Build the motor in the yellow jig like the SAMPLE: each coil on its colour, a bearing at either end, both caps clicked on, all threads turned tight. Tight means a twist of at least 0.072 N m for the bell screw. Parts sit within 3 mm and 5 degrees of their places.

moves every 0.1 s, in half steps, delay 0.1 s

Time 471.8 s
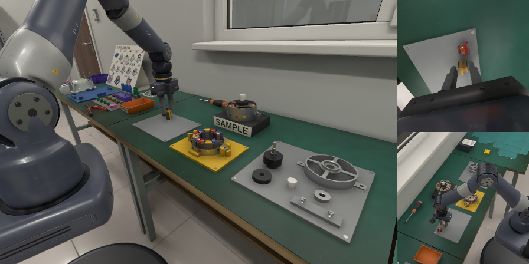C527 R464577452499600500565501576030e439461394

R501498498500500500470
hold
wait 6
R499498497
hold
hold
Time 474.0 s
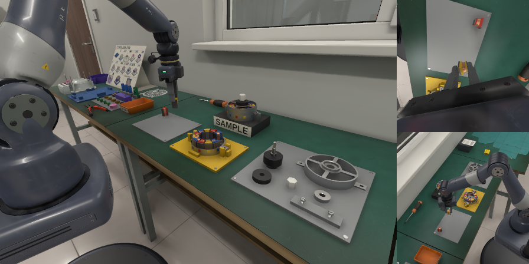C527 R476560435499600501512500599023e441450377

R566498415498414499500
R566504415500412500500
R565508412500412500500
R564510414499414497500
R566510415499412497500
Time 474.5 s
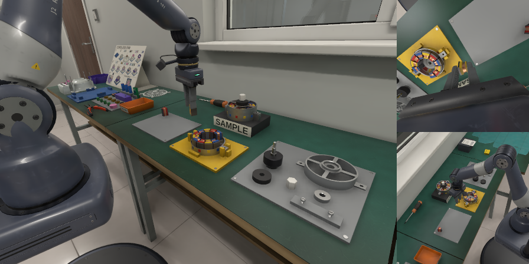C527 R494561412499600501437499578023e447448367

R564510416498412499500
R559510423500418500500
R556512426500424500500
R545510441500440500500
R537508453498452499500
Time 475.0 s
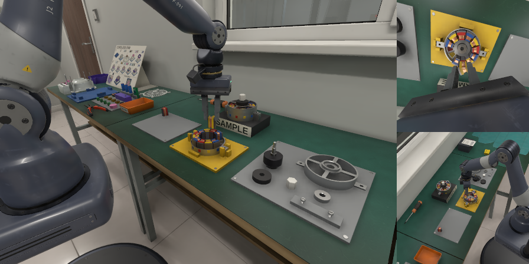C527 R509564392498600501402498518023e455449359

R523506468499466497500
R513504479501480498500
R505500491500492500500
R501498498500498500500
hold
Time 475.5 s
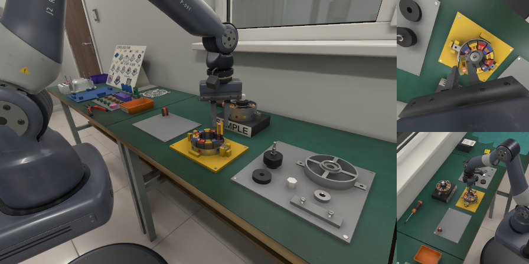C527 R513565387499600500400499501023e458449358

hold
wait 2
R501506498
R500516500
R500526500
R498530499
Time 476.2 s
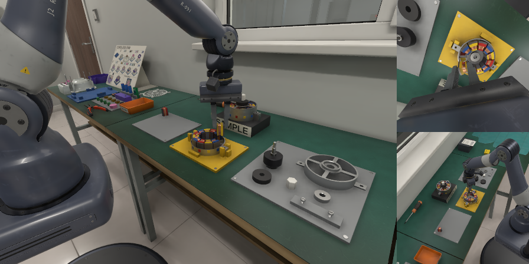C527 R513567387499600500400499501023e458450358

R501530498
R501528498
R499522497
R498514499
R498506499
